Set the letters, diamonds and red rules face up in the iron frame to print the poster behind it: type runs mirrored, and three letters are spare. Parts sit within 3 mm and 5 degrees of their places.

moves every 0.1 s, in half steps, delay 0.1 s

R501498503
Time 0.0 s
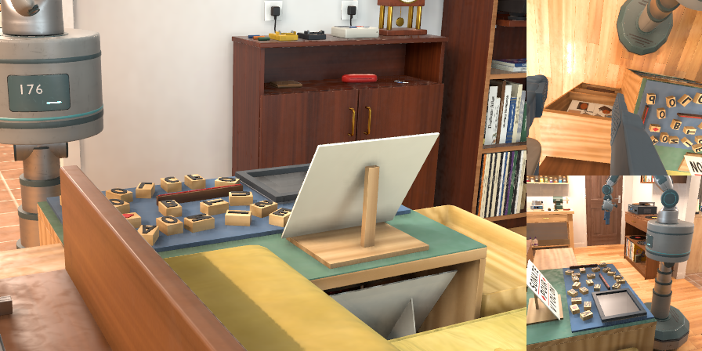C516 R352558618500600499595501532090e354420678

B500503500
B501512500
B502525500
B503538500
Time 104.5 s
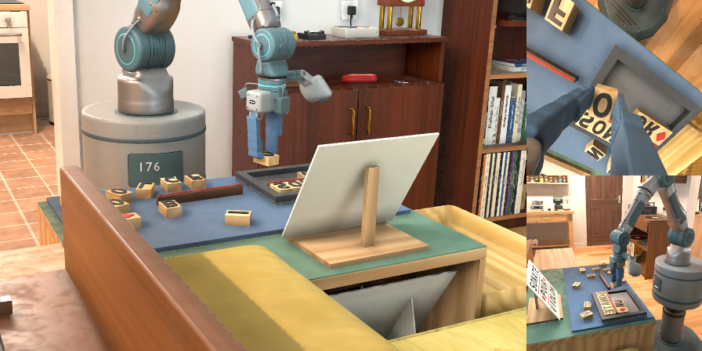C516 R512609665499600499576501565032e467474710

R546514503499530497500
R522510503499516497500
R508508503499506497500
R502504501
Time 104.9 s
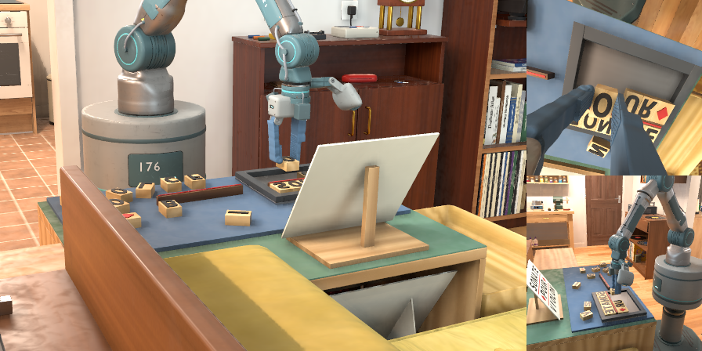C516 R523613666500600500589500545032e474479709

hold
hold
R497498501
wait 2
R496506502
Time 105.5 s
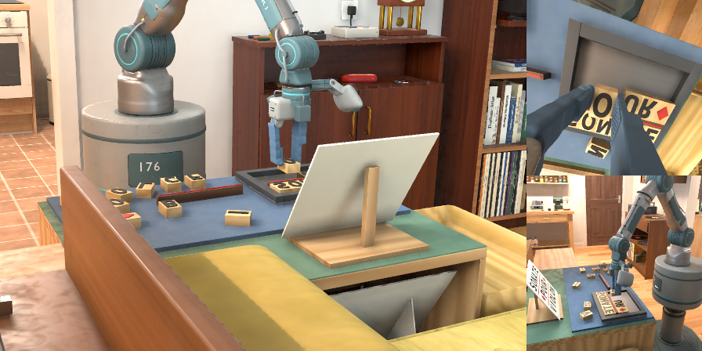C516 R524614666501600499589500545032e474479708

R496516502500502500500
R496528502
R497532501
R498530499
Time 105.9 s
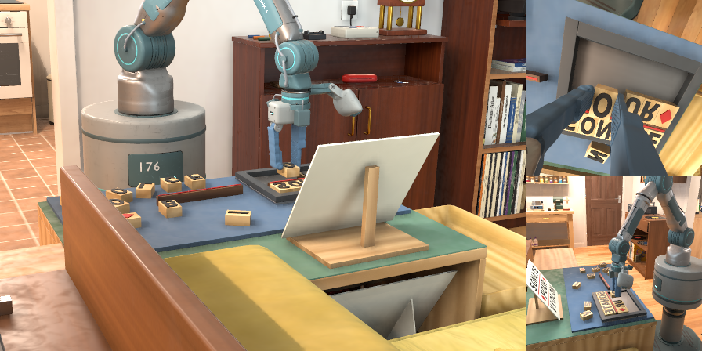C516 R524617666501600499590500544032e476481707

R501522496
R501512496
R500504500500500500510
R499498502500500500507
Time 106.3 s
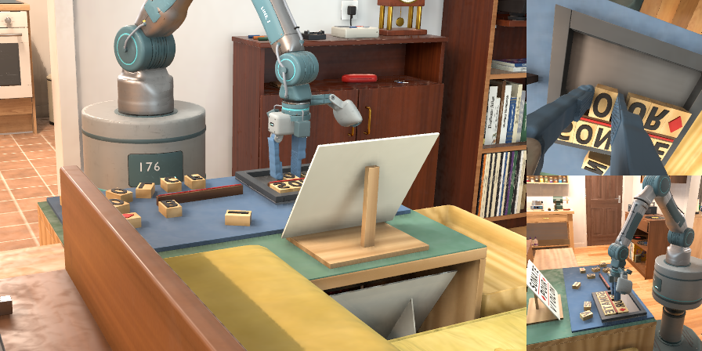C516 R524622666500600500590500544032e478484705

R501498503
hold
hold
hold
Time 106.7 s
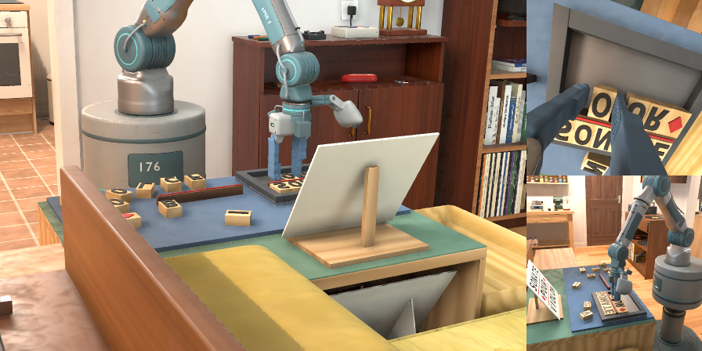C516 R524623666500600500590500544039e478484705

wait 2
R497478501
R496460499
R484448495498504499500
R467452488500510500500
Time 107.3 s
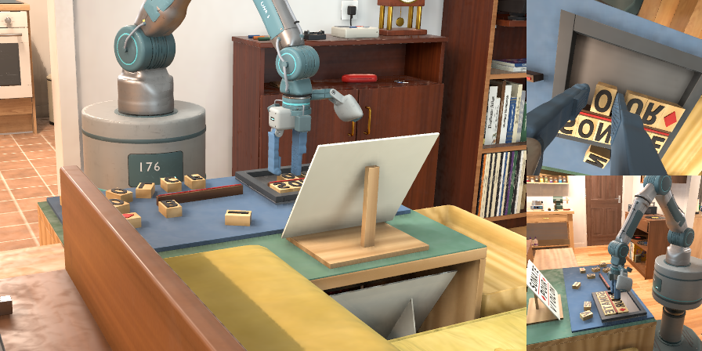C516 R523617665500600499590500543039e475481707

R438462474500522500500
R410474463500530500518
R388486453500538500500
R375494447500544500500
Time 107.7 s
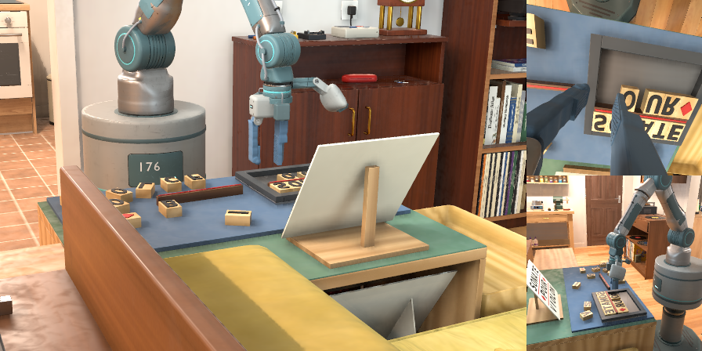C516 R510611660501600499596499529041e468477706

R369498445499546502500
R367498444499546502500
R367498444499544502500
R367498444499546502500
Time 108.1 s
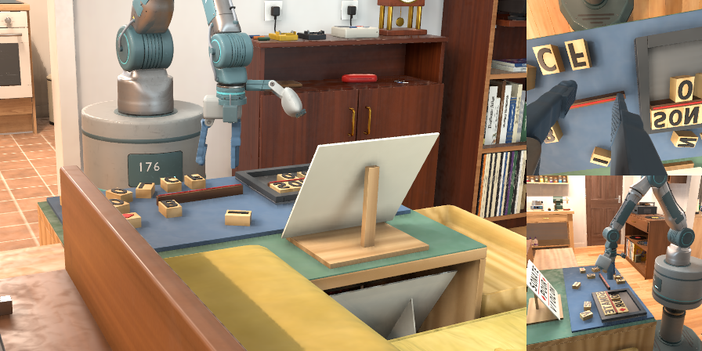C516 R484611649501600499600499497057e455474702

R368498442499546502500
R368498442501546503500
R368498442501544503500
R370498443498544503500
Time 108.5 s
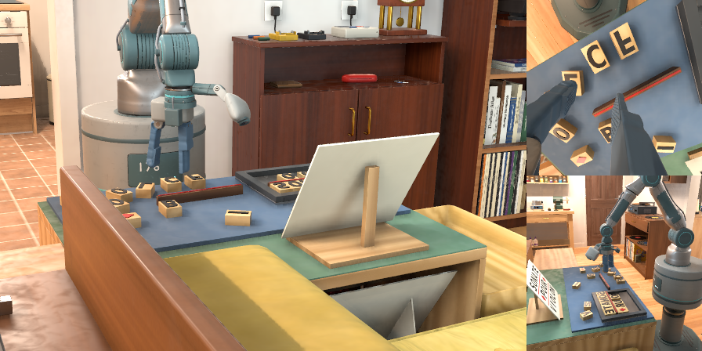C516 R458611637501600500594499466057e442474696

R369498445498546503500
R370500443498546503500
R371500445499544502500
R379502447499540502500
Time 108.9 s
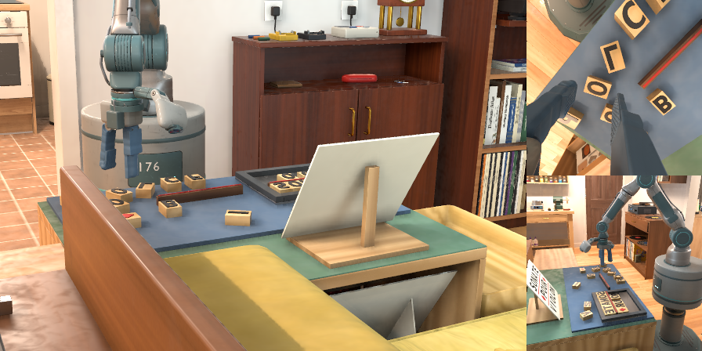C516 R431611626501600499579499438057e429476690

R397508457501536503500
R420516465499528504500
R447518475498518503500
R467516485498512503500
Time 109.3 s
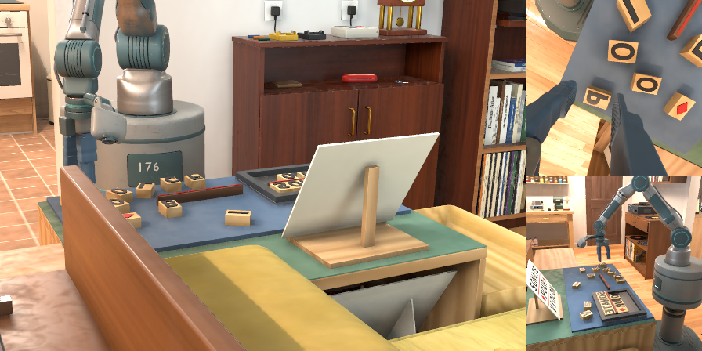C516 R412614617501600500562500422057e419481684

R486510493
R496506499
R502502501
hold
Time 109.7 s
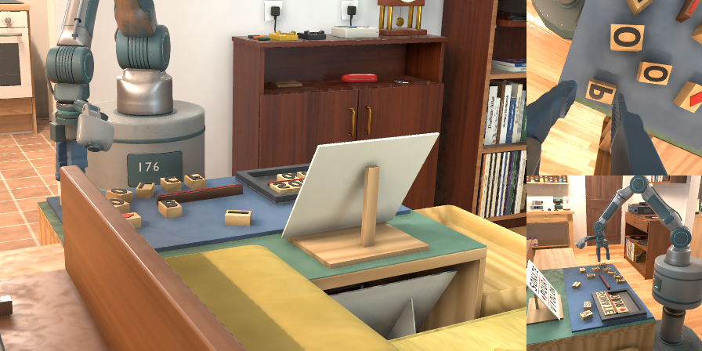C516 R409616616500600499559500419057e416483682

hold
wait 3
R505498503
hold
hold
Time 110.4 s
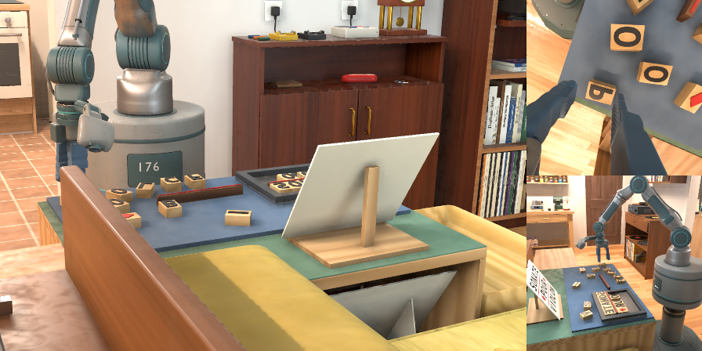C516 R409616616499600499559500420057e417483682

hold
R502510501
R502522501
R502532501
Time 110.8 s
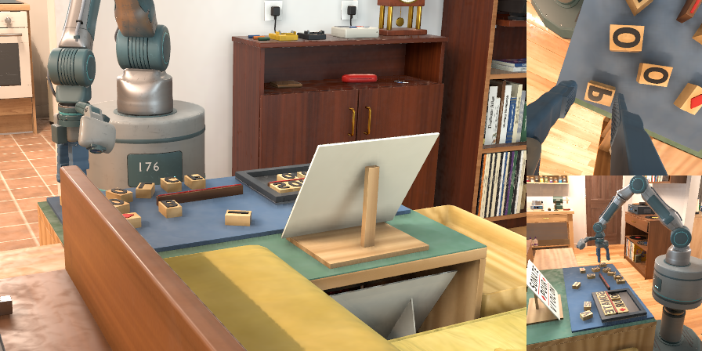C516 R409618616499600499559500420057e417484681

R499528504
R499522504
R499512504
R501506503
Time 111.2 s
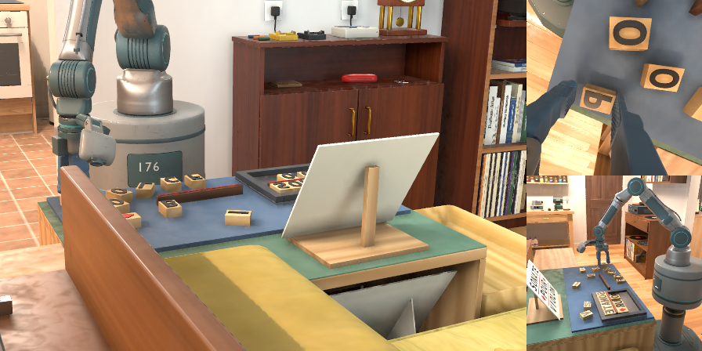C516 R409624616499600499559500420057e416487678

hold
hold
hold
R502496501498500499483
hold
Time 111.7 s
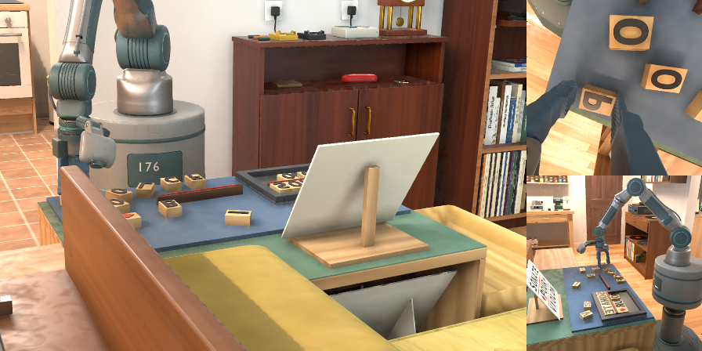C516 R409624616499600499559500420057e416487677

hold
hold
R501484503
R501462503
